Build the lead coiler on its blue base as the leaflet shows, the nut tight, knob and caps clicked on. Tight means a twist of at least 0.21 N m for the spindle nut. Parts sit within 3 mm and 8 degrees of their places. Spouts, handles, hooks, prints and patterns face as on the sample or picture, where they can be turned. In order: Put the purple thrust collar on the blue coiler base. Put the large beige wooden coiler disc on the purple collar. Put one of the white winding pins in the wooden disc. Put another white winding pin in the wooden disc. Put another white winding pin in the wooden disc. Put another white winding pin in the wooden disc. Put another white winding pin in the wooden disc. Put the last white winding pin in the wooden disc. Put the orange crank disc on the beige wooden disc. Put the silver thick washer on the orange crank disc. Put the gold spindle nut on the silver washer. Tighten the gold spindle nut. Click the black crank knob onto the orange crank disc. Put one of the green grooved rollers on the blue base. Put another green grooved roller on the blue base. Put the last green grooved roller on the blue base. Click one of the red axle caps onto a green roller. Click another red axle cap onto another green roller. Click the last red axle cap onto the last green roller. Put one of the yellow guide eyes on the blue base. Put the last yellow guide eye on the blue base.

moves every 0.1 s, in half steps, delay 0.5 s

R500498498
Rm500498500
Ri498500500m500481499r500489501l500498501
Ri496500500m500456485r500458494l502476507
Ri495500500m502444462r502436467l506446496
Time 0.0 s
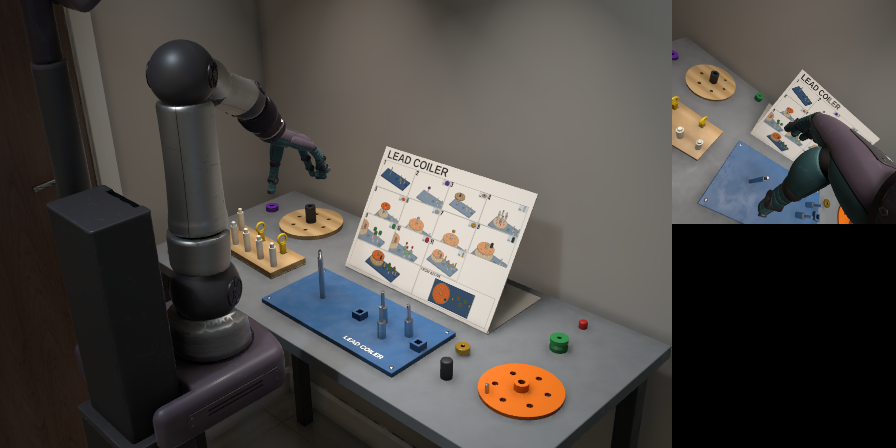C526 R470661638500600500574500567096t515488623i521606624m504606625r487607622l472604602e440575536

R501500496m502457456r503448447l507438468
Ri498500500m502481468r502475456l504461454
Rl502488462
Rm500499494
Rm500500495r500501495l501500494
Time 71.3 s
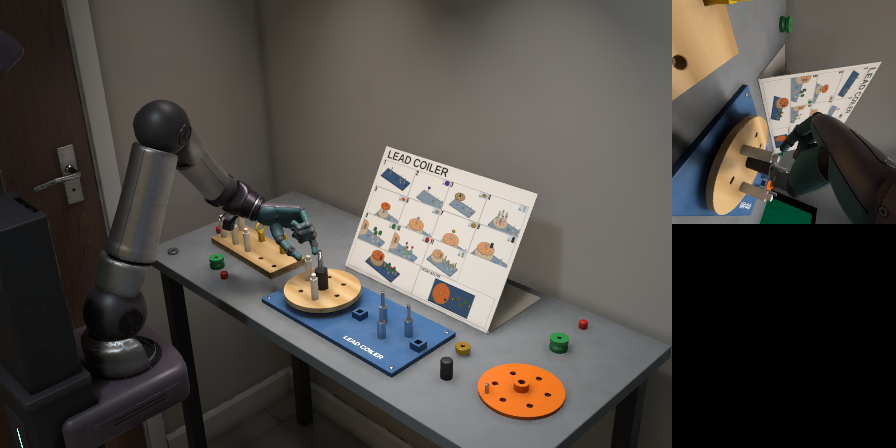C526 R474702640545559433582501557013t515527624i515567625m506543574r490540566l478539559e416613590

R505494495531538509500t500503500i500494500
R506494493531538507500t500503500i501494500
R504494493531538507500t500503501i501494500
R504494493532538505500t500504500i501494499
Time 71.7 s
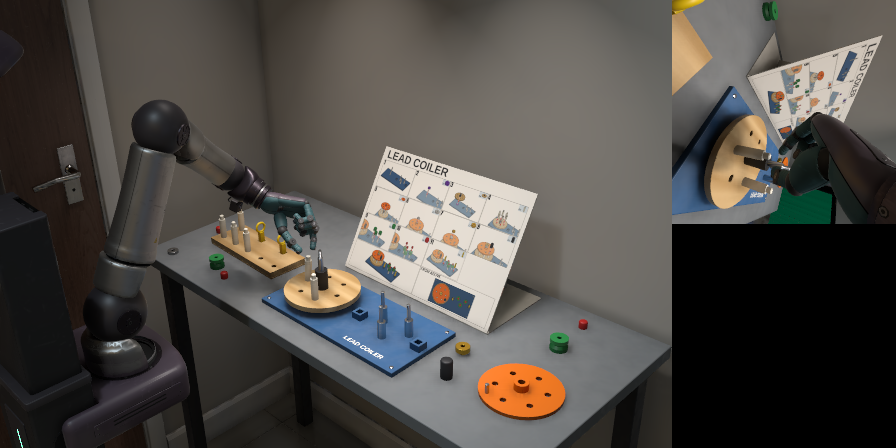C526 R474701640527572436592501540007t515530624i515560626m506543574r490540566l478539559e417613588

R504494493532538503500t500504500
R504496493531538501500t500506500
R502496492531538501500
R502496490531538499500t500505500
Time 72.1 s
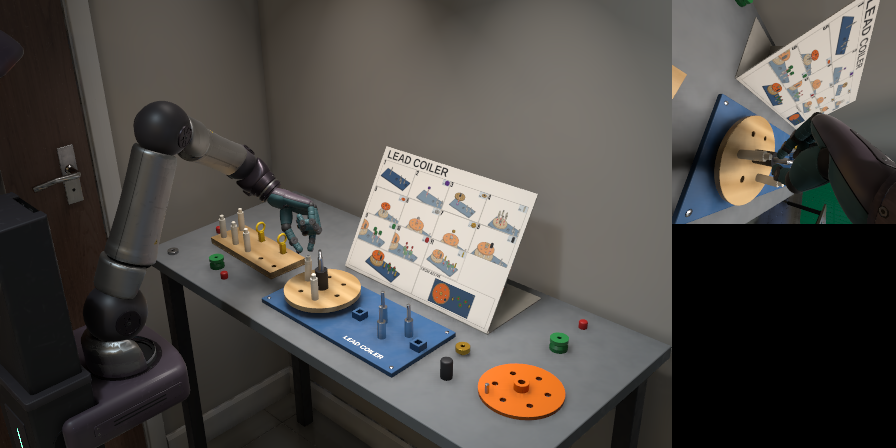C526 R474701640510583446598501519000t515533625i516554626m506543575r490540566l478539559e417612587

R502496490531538497500t500502499
R502496490532538495500t501507498i501495499m500500499r500501499
R500498492530538493500t501505498m500500497r500500497l501500498
R500496492531538491500t500505499
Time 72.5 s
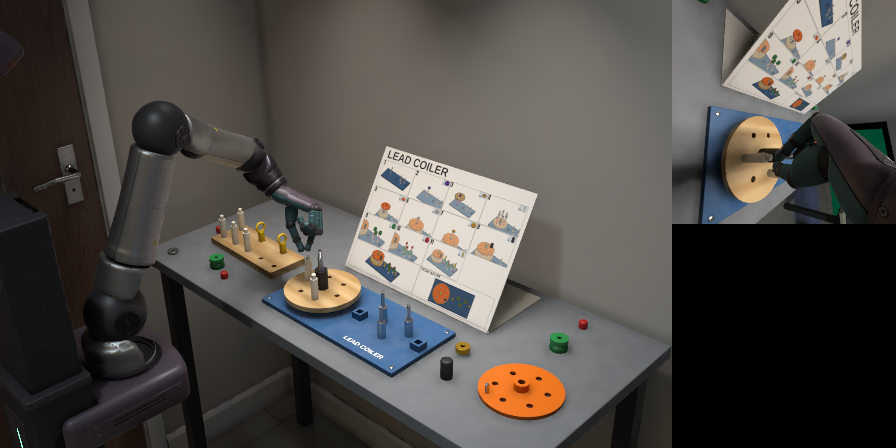C526 R474701639500591458600500500000t515538625i517551625m506543575r490540566l478539559e417612585

R498498491529538490500m500500497r500500497l501500497
R500498492529538488500m500500497r500501498
R497498493525534489500t500506498m500500497r500501498l500501498
R499498496521528490500
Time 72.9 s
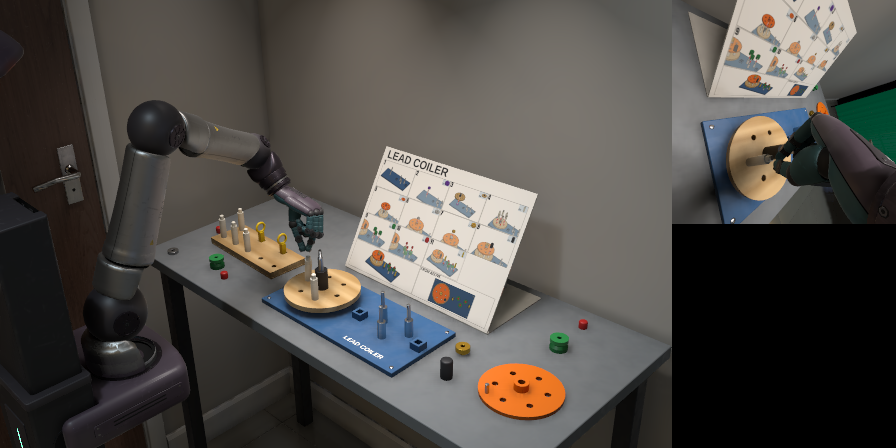C526 R474701639494597476598500478000t515540624i517551626m506543573r490540565l478539559e415611582

R497502495514518493500
R499510496507510496500
R499516498t501505498
R499518498r500501499
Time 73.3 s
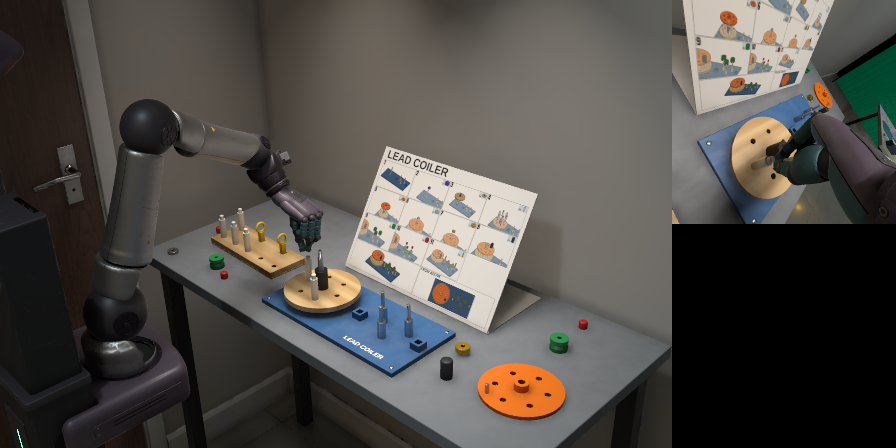C526 R474701639497600494591500458000t515540625i517551625m506543569r490541562l479539556e412609581

R499520498
R499518498i500497499
R499516498
Rt500505499
